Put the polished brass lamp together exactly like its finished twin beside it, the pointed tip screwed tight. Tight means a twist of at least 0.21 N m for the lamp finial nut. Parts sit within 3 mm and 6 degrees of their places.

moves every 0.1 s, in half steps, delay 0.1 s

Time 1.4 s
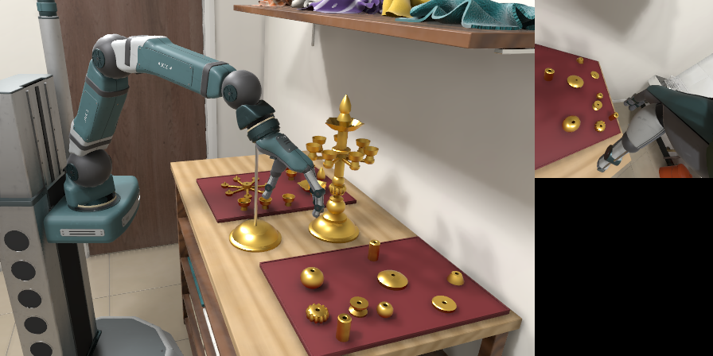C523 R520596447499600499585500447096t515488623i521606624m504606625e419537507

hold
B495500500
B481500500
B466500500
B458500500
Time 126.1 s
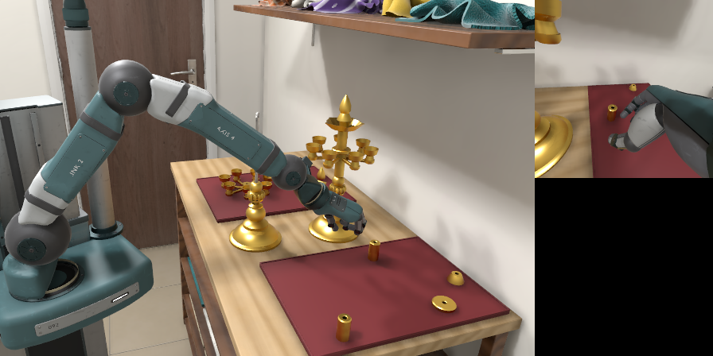C523 R558631481518587546594499465022t515521624i516573625m506543574e444542447

R566520475500506498500
R543514481500504498500
R520506490
R507502496
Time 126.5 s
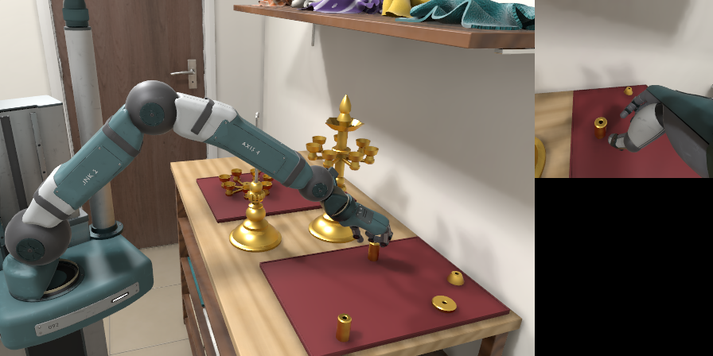C523 R571635476520587545592499461022t515521624i516573625m506543574e455551446

R502498498
hold
hold
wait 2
R507504515500498500500
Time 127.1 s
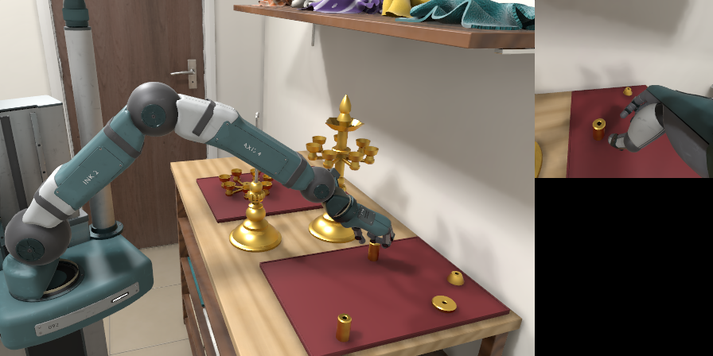C523 R571635476520587545592499461022t515521624i516573625m506543574e456551446

R512510532500496500500
R514516538500496500500
R512518532500496500500
R509522523
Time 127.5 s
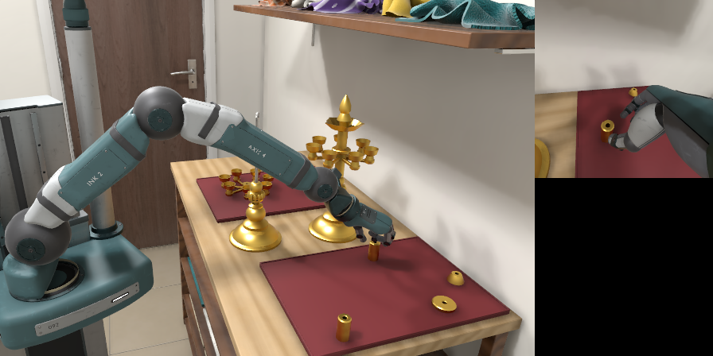C523 R573637481519587546593499463022t515521624i516573625m506543574e458554448

R505528515500498500500
R502528510
R501524506t500505500i500496500
R503514504
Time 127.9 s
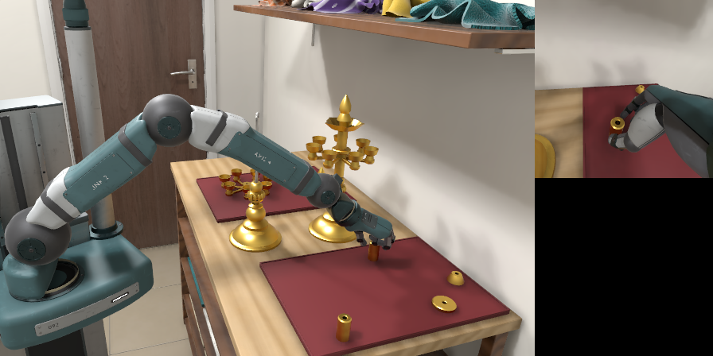C523 R575642484518587546594499465022t515521624i516573625m506543574e461558450

R500508502i500496500
Rt500504500i500496500
Ri500496500
Rt500504500i500496500
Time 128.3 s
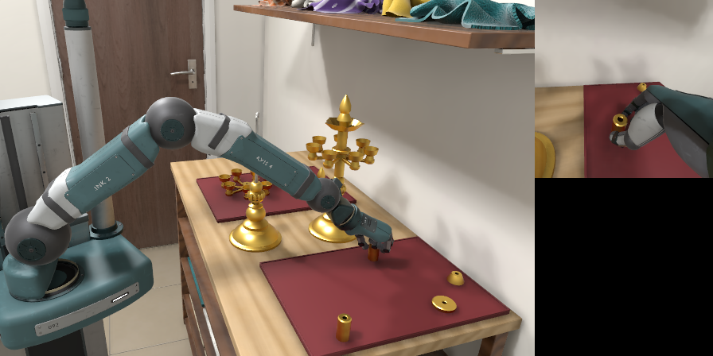C523 R575645485518587546594499465016t515526624i516569625m506543574e462559451

Rt500504500i500496500
Rt500503499i500497499
Rt501509497i501490497m500500497
R500498500t501516495i502484495
R498484500t501517495i502484495m500500497
R492466500t501517495i502483495m500500497
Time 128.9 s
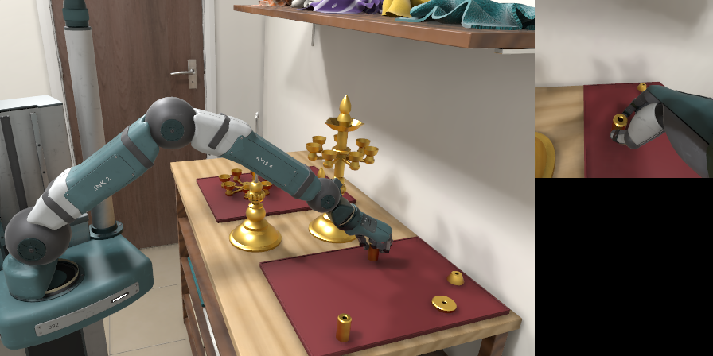C523 R575645485518587546594499465010t515529624i516565625m506544572e462559450

R478446502500498500500t502517495m500500497
R462430505m500500497
R447418508500496500500t503517495m500500497
R437412512500496500500
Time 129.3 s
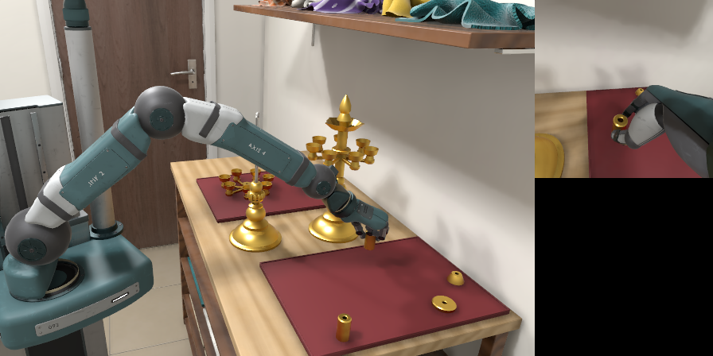C523 R571635486518587547594499466010t514529624i515564625m506544569e456552450

R432412515500494500500m500500497
R430414518500494500500
R431414520500494500500m500500497
R431414522500494502500
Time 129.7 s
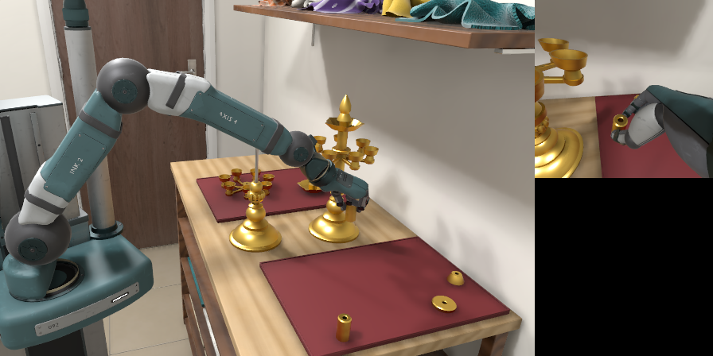C523 R557616488517586547595498469010t514529624i515564625m506544565e441540448

R431414524500492502500
R432414526498492500500m500501499
R432414528498490500500
R430414530500490502500
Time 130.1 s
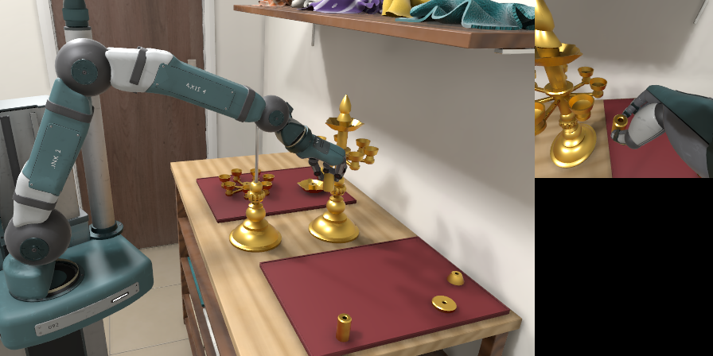C523 R543598492514586548597498474010t514529624i515564625m506544563e425533445

R433416532500490502500
R433416534500490500500
R433416534500488500500
R431416534500488502500
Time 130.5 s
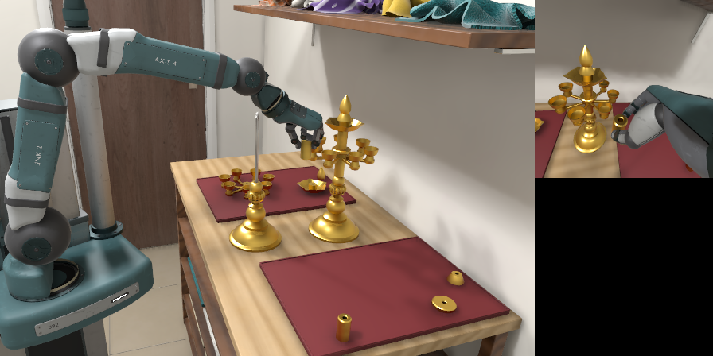C523 R528581498511587549598498481010t514530624i515564625m506545563e412529442

R431418534500488502500
R429422534500488500500
R428432537500486500500
R430446536500486500500
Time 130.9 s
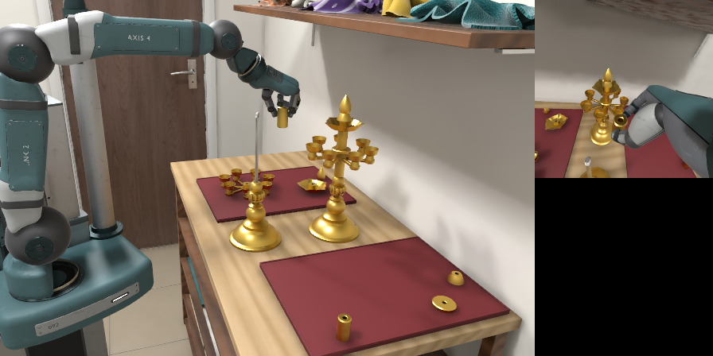C523 R514564505507587549599498490010t514530624i515564625m506545563e403528439

R445466529500488502500
R459482520500492502500
R478494512
hold
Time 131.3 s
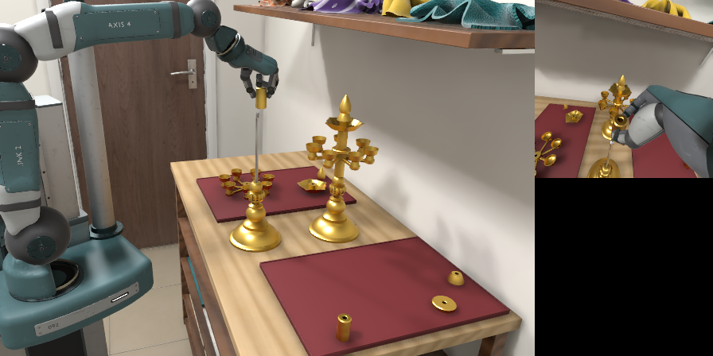C523 R502556510502587550600499498010t514530624i515564625m506545563e397527436

R497500505
R498500502
hold
hold
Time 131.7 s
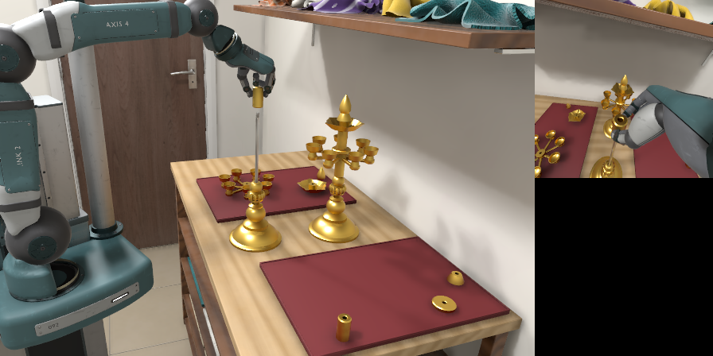C523 R501556511502587550600499498010t514530624i515564625m506545563e397527436

R498508500
R498518502
R498520502
R500518500
